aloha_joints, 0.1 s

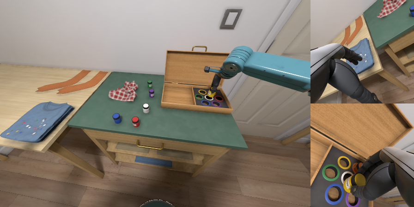R joints 108 59 -95 96 58 -78 74, 611 -385 123, -1 0 -100, 84 -54 -1, 29, tips 15 25 124, 21 69 125, 4 69 125. L joints -22 57 80 133 87 -101 10, 312 474 200, 0 0 -100, -100 0 0, 96, tips 15 12 123, 21 -106 124, 4 -106 125. Torso joints 211. Base. Head -7 45. Camera 191 -10 467, 71 -9 -70, -12 -99 0
[-0.387, 0.986, 1.405, 2.319, 1.511, -1.766, 0.173, 1.00, 0.015, 0.012, 0.123, 0.021, -0.106, 0.124, 0.004, -0.106, 0.125, 1.880, 1.023, -1.661, 1.667, 1.007, -1.358, 1.286, 0.30, 0.015, 0.025, 0.124, 0.021, 0.069, 0.125, 0.004, 0.069, 0.125, 0.211, 0.000, 0.000, 0.000, -0.122, 0.781]

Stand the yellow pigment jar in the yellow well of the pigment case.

[-0.387, 0.985, 1.404, 2.319, 1.511, -1.766, 0.172, 1.00, 0.015, 0.012, 0.123, 0.021, -0.106, 0.124, 0.004, -0.106, 0.125, 1.855, 0.941, -1.644, 1.438, 1.078, -1.183, 1.021, 0.15, 0.016, 0.037, 0.121, 0.020, 0.061, 0.123, 0.004, 0.065, 0.124, 0.211, 0.000, 0.000, 0.000, -0.119, 0.780]
